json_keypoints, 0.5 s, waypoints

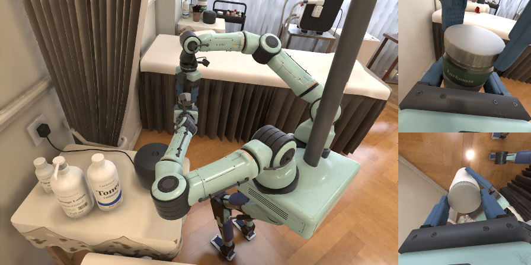R 364 149 150, 0 0 -100, -99 -16 0, 67. L 375 141 75, 75 -60 -28, -63 -78 0, 73. Camera -259 677 648, 54 -54 -65, -65 -75 9
{"right": {"points": [363.8, 149.5, 269.6, 406.7, 156.4, 149.6, 321.1, 142.5, 149.6]}, "left": {"points": [285.6, 213.4, 108.4, 345.7, 104.7, 74.7, 404.5, 177.2, 74.9]}}

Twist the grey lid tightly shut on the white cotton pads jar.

{"right": {"points": [363.0, 148.7, 302.3, 412.3, 158.0, 182.3, 313.8, 139.4, 182.3]}, "left": {"points": [284.0, 211.5, 123.7, 349.7, 108.3, 89.6, 400.8, 174.4, 90.1]}}
